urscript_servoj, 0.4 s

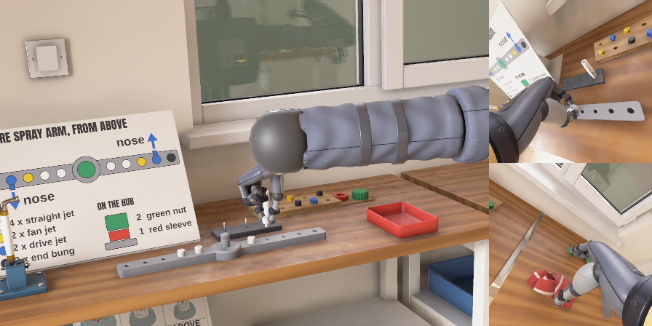R joints 87 40 -62 108 -118 98 -122, 559 -155 1052, 0 0 -100, 100 0 0, 96, tips 15 -12 123, 21 106 124, 4 106 125, -13 107 122, -28 104 102. L joints 76 86 -85 107 52 -65 68, 498 507 868, 0 0 -100, -81 -58 0, 3, tips 15 -34 124, 16 -60 126, 7 -45 63, -10 -43 56, -22 -42 51. Torso joints 615. Base. Camera -806 761 1314, 96 -16 -24, -18 -98 -6
servoj([1.5250, 0.6979, -1.0902, 1.8820, -2.0618, 1.7141, -2.1215]) # right
rq_move(0) # right
set_thumb([0.015, -0.012, 0.123]) # right
set_index([0.021, 0.106, 0.124]) # right
set_middle([0.004, 0.106, 0.125]) # right
set_ring([-0.013, 0.107, 0.122]) # right
set_little([-0.028, 0.104, 0.102]) # right
servoj([1.3246, 1.4990, -1.4756, 1.8755, 0.9106, -1.1279, 1.1797]) # left
rq_move(246) # left
set_thumb([0.015, -0.034, 0.124]) # left
set_index([0.016, -0.060, 0.126]) # left
set_middle([0.007, -0.045, 0.063]) # left
set_ring([-0.010, -0.043, 0.056]) # left
set_little([-0.022, -0.042, 0.051]) # left
set_torso([0.615])
set_base([0.000, 0.000, 0.0000])

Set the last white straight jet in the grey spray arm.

servoj([1.5250, 0.6986, -1.0898, 1.8828, -2.0614, 1.7142, -2.1213]) # right
servoj([1.2768, 1.4885, -1.5004, 1.8673, 0.8620, -1.0766, 1.2298]) # left
rq_move(255) # left
set_thumb([0.016, -0.046, 0.120]) # left
set_index([0.018, -0.048, 0.122]) # left
set_ring([-0.011, -0.043, 0.055]) # left
set_little([-0.021, -0.041, 0.051]) # left
set_base([0.000, 0.000, 0.0003])
